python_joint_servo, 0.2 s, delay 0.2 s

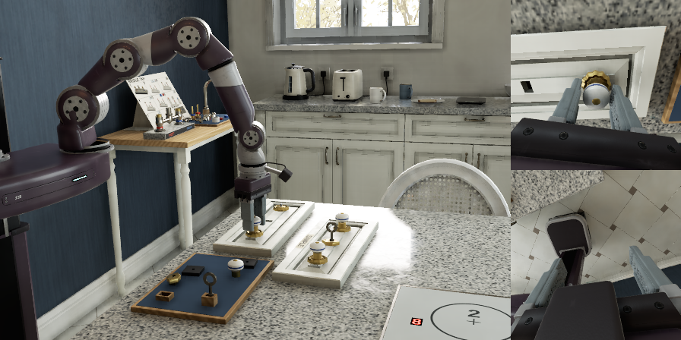R joints 30 -4 10 127 0 47 -30, 289 -318 286, 0 0 -100, 0 -100 0, 94. L joints 28 47 14 97 -1 22 149, 417 381 51, -1 0 -100, -6 -100 0, 42. Torso joints 784. Base. Camera 1188 -900 551, -50 84 -24, 86 50 -3
right.servo_j([0.520, -0.068, 0.177, 2.217, 0.000, 0.815, -0.520])
right.gripper.move(0.094)
left.servo_j([0.493, 0.816, 0.251, 1.689, -0.014, 0.391, 2.603])
left.gripper.move(0.042)
torso.move(0.784)
base.move(0.000, 0.000, 0.000)

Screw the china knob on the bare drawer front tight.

right.servo_j([0.520, -0.067, 0.177, 2.216, 0.000, 0.815, -0.520])
left.servo_j([0.493, 0.811, 0.259, 1.685, -0.017, 0.393, 2.697])
left.gripper.move(0.028)
